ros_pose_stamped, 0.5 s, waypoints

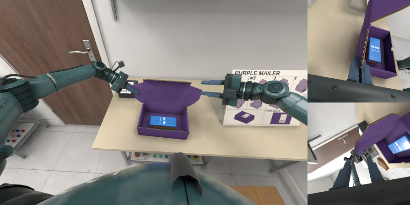R 537 -119 259, 34 89 -31, -33 -20 -92, 36. L 569 193 162, 6 -81 -58, -99 -10 4, 2. Base. Head 11 46. Camera 108 15 582, 68 13 -72, 19 -98 0
right_pose: {position: {x: 0.5371, y: -0.1193, z: 0.2591}, orientation: {x: -0.774, y: 0.241, z: -0.037, w: 0.585}}
right_gripper: {position: 0.0362}
left_pose: {position: {x: 0.5690, y: 0.1934, z: 0.1621}, orientation: {x: 0.665, y: -0.588, z: 0.331, w: 0.320}}
left_gripper: {position: 0.0021}
base: {forward: 0.0000, left: 0.0000, turn_left: 0.000}
head: {pan: 0.187, tilt: 0.803}

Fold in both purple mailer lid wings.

right_pose: {position: {x: 0.5433, y: -0.1557, z: 0.2379}, orientation: {x: -0.837, y: -0.090, z: -0.165, w: 0.515}}
right_gripper: {position: 0.0392}
left_pose: {position: {x: 0.5690, y: 0.1931, z: 0.1620}, orientation: {x: 0.665, y: -0.588, z: 0.330, w: 0.320}}
left_gripper: {position: 0.0000}
base: {forward: -0.0001, left: 0.0000, turn_left: 0.000}
head: {pan: 0.186, tilt: 0.800}
